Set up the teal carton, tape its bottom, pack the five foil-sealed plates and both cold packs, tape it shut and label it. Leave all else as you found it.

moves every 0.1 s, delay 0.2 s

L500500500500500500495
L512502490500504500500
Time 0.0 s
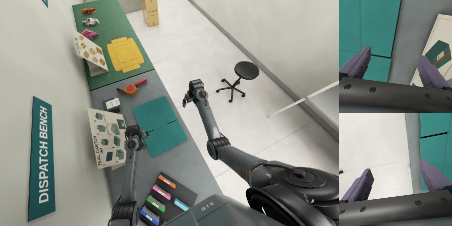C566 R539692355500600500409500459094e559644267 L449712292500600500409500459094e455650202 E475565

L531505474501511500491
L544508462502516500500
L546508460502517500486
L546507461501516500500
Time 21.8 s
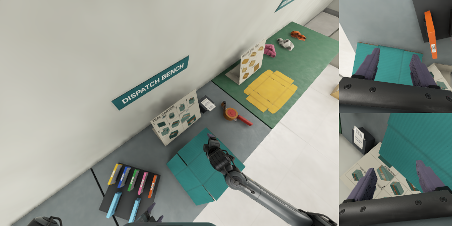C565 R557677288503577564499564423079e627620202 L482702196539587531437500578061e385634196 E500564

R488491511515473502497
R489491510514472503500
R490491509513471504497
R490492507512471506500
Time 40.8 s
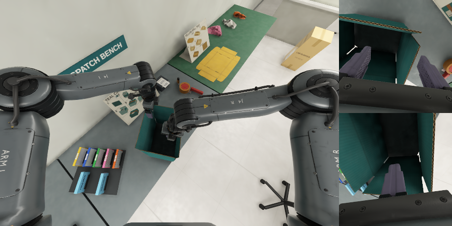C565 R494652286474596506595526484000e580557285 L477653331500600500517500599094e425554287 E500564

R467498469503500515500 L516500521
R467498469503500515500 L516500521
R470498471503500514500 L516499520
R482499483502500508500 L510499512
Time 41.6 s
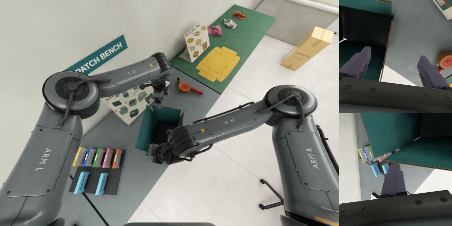C565 R474651268447584512583554487000e578569286 L487652343500600500517500599094e444558288 E500564

R497501482e489499503 L498501482
R495505469e479504503 L497504468
R495519474e484518502 L497518473
R498534488e494530499 L499533487
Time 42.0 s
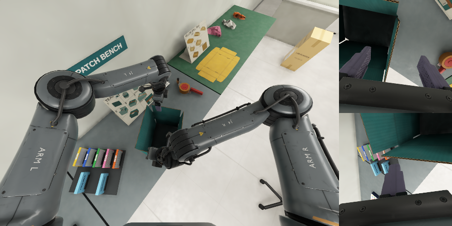C565 R473653261447584512583554487000e573570287 L486654336500600500517500599094e437557288 E500564

R500541496e501533497 L501539496
R501539501e504529495 L500538497
R503523512e510515496 L498524488
R504507522e512500498 L497507479
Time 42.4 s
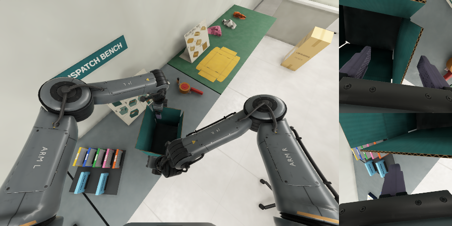C565 R473670258448584512583554487000e572583285 L486671331500600500517500599094e436566289 E500564

R504503526e512495499 L496500475
R504505524e512497499 L495503473
R504510522e509502498 L495507473
R504515522e507505498 L495511473499501500500
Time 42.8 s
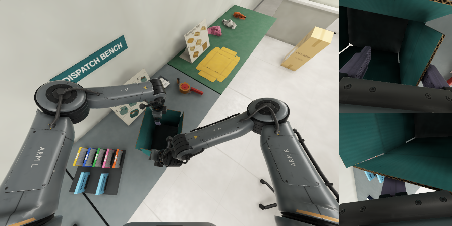C565 R474672268447584511583554487000e577583285 L484672321500600501517499599094e429566288 E500564

R503519518e503508498 L496513473
R503521513e501509498 L496515473
R502522508e499513497 L496516476
R502523505e499514497 L496514480
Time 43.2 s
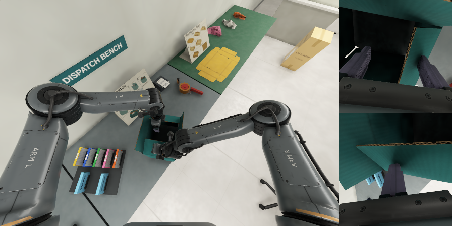C565 R476680275447584512583554487000e579586284 L482677311500600502518498598094e424569288 E500564

R501515503e498507499 L498509488
R501507501 L499504494
hold
hold
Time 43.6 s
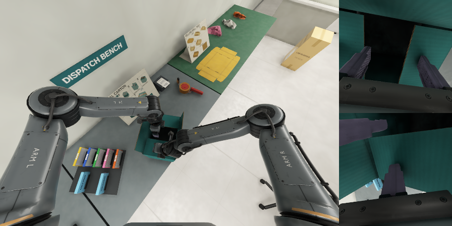C565 R476684275447584512583555487000e578589283 L482680307500600502518498598094e422570287 E500564

hold
L499506490
L498510483
L498509483
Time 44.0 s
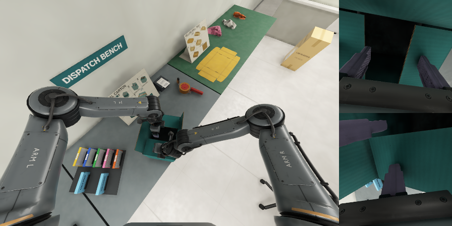C565 R476684275447584511583554487000e578589283 L481681305500600501518499598094e422571287 E500564

L498506489e500501500
L499507494
R503499501 L499508498
R511479500500500498500 L500506499
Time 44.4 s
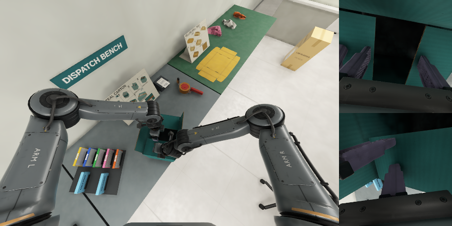C565 R476684275447584512583554487000e578589283 L481684301500600501518499598094e422572287 E500564

R519457498500500495500
R523445496499501492500e507451506
R525445496497501489500e500442506
R534453503497500487500e507447499
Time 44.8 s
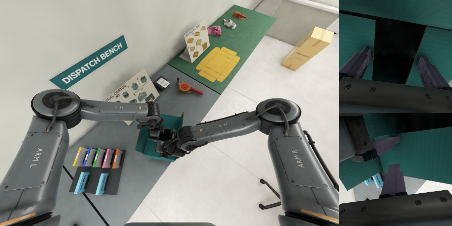C565 R484665274454588511587547486000e583576284 L481685301500600500518500598094e422573287 E500564

R544464510497500487500e516456493
R552478518496501487500
R556490524496501487500
R557497526497500488500
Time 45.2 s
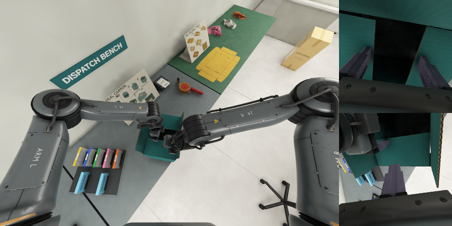C565 R504652280472596506594529483000e590557282 L481685301500600500518500598094e422573287 E500564

R554502526497500490500
R541520524498500494500e517503492
R524536519
R510527510
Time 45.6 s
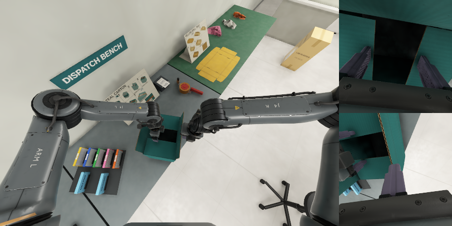C565 R524657291483598503597517482000e601554276 L481684301500600500518500598094e422573287 E500564

R503509504
hold
R500500500
hold
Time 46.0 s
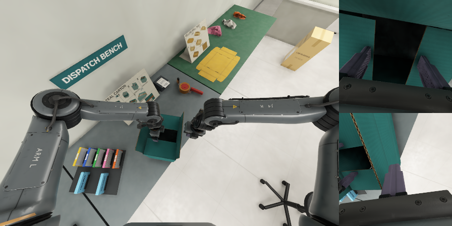C565 R526662293483598503597517482000e601558277 L481684301500600500518500598094e422573287 E500564

hold
hold
R499500499
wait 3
R487499502
R475499505
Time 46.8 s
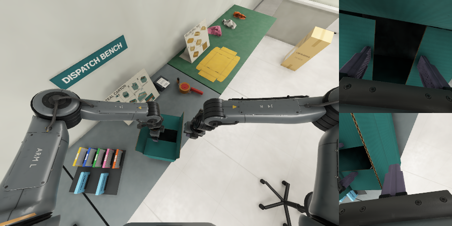C565 R526662293483598503597517482000e601558277 L481684301500600500518500598094e422573287 E500564

R470502505500499501500
R471506505501499503500
R472512504501500507500
R474518504502500510500e498519502
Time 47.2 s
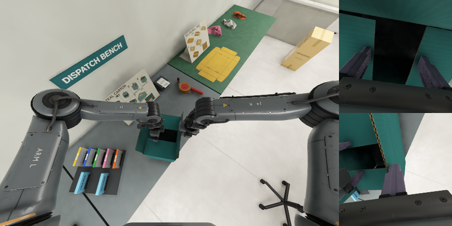C565 R515662295482598503597518483000e592560281 L481684301500600500518500598094e422573287 E500564

R478524503502500512500e505524499 Le501502500
R480527502502500514500e510530496
R480526502503500515500e512531494
R481525502503501514500e509530494
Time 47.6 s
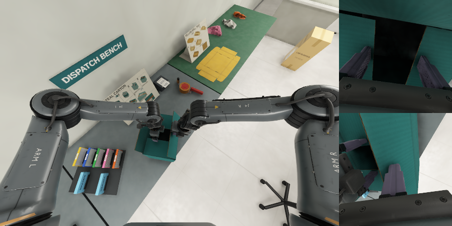C565 R504670297467594505593534484000e593570281 L481685301500600500518500598094e422573287 E500564

R487525501502501509500
R494526500500500504500
R499519500
R501509499500500500500
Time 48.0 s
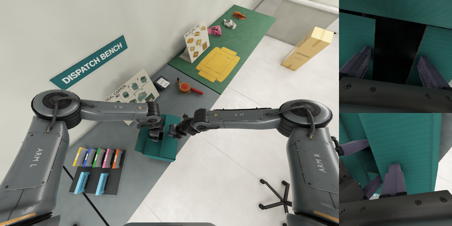C565 R498680298451587509586549485000e594581279 L481685301500600500518500598094e422573287 E500564

hold
hold
L501475499e496482500
Re500500500 L501449499e490465499
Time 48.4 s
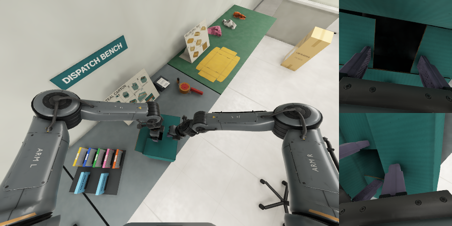C565 R497683298451587509585550485000e594582279 L481685301500600500518500598094e422573287 E500564

L499439502e487460496
L496442499e486465494
L482450494499500498500e471471488
L466464491499500495500e450479479
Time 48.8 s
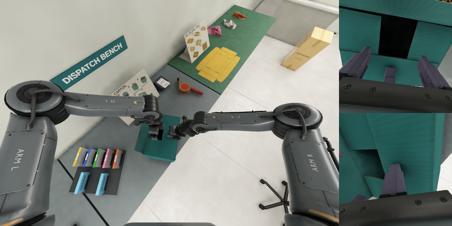C565 R497682298451587509585550485000e594581279 L480660301500600500518500598094e416557285 E500564

L453483486498500493500e436491470
L447495484498500491500
L445503483498500491500
L450512483498500491500
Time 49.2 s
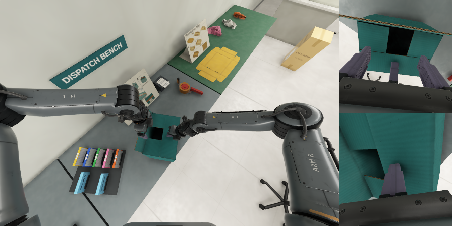C565 R497682298451587509585550485000e594582279 L464651296509600499518500598094e390553273 E500564

L470531488498500491500
L493545493498499492500e487524490
L515531495499499495500
L529508495
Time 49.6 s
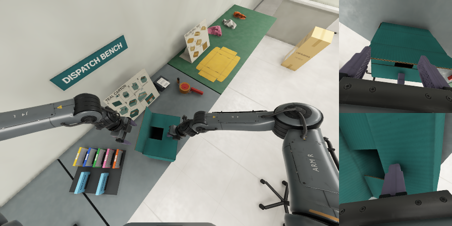C565 R497682298451587509585550485000e594582279 L447660291523597496517500598094e374562260 E500564

L536500494
L537504494500500499500
L536510494500501497500
L534515494499501495500e519513516
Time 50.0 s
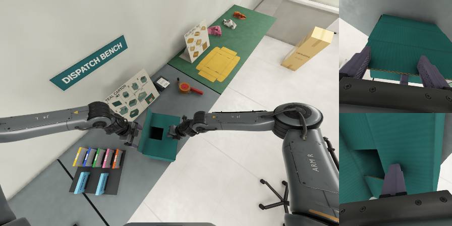C565 R498682298451587509585550485000e594582279 L460665288525597496517500599094e382565268 E500564

L532521494498500491500e512518509
L530525495498500488500
L526525495498498487500
L523521495498494486500
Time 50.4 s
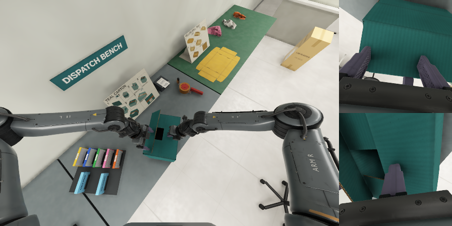C565 R498683298451587508586549485000e594582279 L473673286534594495516500599094e387573272 E500564

L518514496500486489500
R499504499 L514508497500479494500
L512504498500475496500
L510503499501476496500
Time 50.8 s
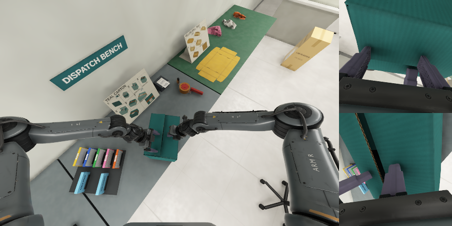C565 R498683298451587508586550485000e594582279 L482680284549587500501500600094e384583268 E500564

L505507499501485497500e499511495
L502509499
L500507500
hold
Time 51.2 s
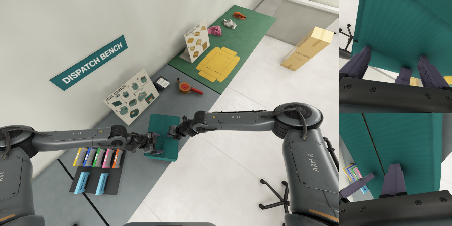C565 R498683298451587508586550485000e594582279 L485682284551585514474500597094e383588266 E500564

hold
R515485497
R531468495
R543464495
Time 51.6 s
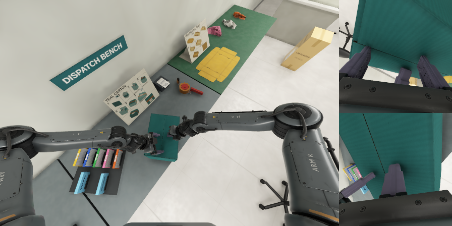C565 R498682298451587508586550485000e597580278 L485682284552584514474500597094e383588266 E500564

R544468497500498501500
R541468509500493504500e537475475
R535466522501488506500
R530462529503487507500
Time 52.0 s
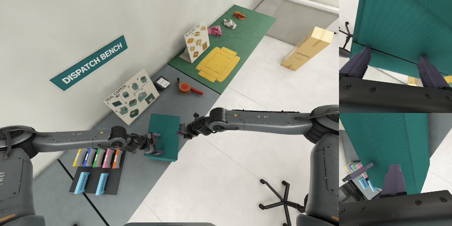C565 R516667297450586508585551488000e615569268 L486682284552584514474500597094e383588265 E500564

R528461530504487508500
R527460531507488509500
R527462532509489508500
R529465533510491507500
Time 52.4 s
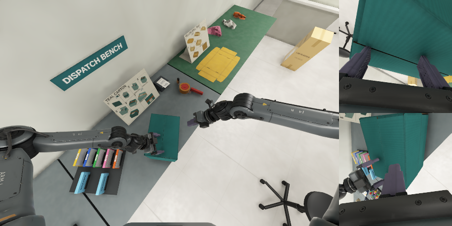C565 R530650309439579502579561507000e623562260 L486682284552584514474500597094e383588265 E500564

R528469532510493505500
R518482519507496503500
R506494506
hold
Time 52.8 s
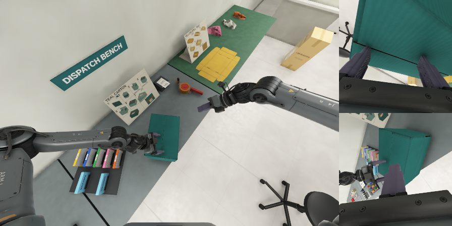C565 R542635323432573505571565526000e626558256 L486682284552584514474500597094e383588265 E500564

hold
R500501500
R500502500
R500503500e499499500 Le501504501
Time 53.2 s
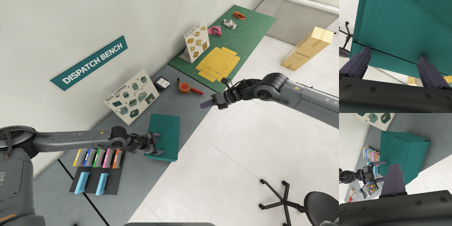C565 R543635323431573505571565527000e627558255 L486682284552584514474500597094e383588265 E500564

R500504499e499501500
R500505499e500505500 Le501505501
R500506500e500506500 L499506500e500506501
R500508500e500508500 Le500507500
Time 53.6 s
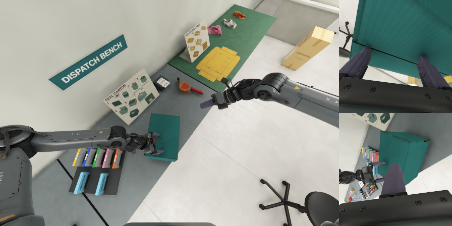C565 R543635323431573505571565527000e626557255 L486680284552584514474500597094e383587266 E500564

R500509499e500509500 Le500506500
R501510500e500509500 Le500506501
R500511500e500511500 Le499507501
R500512499e500513500 Le499508500
